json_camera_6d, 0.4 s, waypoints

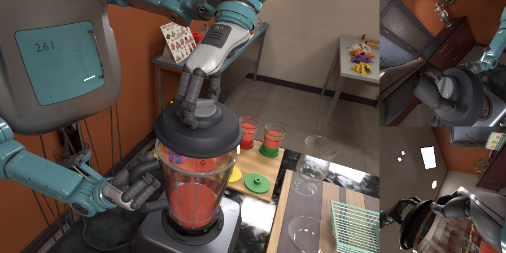R -54 67 472, 76 -65 -7, 30 44 -85, 0, tips 44 53 118, 21 40 67, 6 40 64. L 18 -31 442, -5 83 56, 53 -45 72, 66, tips 13 -5 124, 22 -87 125, 4 -86 125. Base. Camera 651, 5 -83 -56
{"right": {"position": [-0.054, 0.067, 0.472], "rotation": [-0.576, -0.625, -0.527, 0.298, 0.439, -0.847], "gripper": 0.000, "thumb": [0.044, 0.053, 0.118], "index": [0.021, 0.040, 0.067], "middle": [0.006, 0.040, 0.064]}, "left": {"position": [0.018, -0.031, 0.442], "rotation": [-0.847, -0.332, 0.416, 0.530, -0.452, 0.718], "gripper": 0.066, "thumb": [0.013, -0.005, 0.124], "index": [0.022, -0.087, 0.125], "middle": [0.004, -0.086, 0.125]}, "base": [0.000, 0.000, 0.000]}

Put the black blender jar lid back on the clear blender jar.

{"right": {"position": [-0.054, 0.068, 0.471], "rotation": [-0.583, -0.619, -0.527, 0.294, 0.443, -0.847], "gripper": 0.000, "thumb": [0.025, 0.069, 0.111], "index": [0.021, 0.043, 0.064], "middle": [0.006, 0.043, 0.062]}, "left": {"position": [0.020, -0.005, 0.453], "rotation": [-0.847, -0.333, 0.416, 0.530, -0.453, 0.717], "gripper": 0.051, "thumb": [0.016, -0.023, 0.123], "index": [0.021, -0.076, 0.126], "middle": [0.004, -0.081, 0.125]}, "base": [0.000, 0.000, 0.000]}
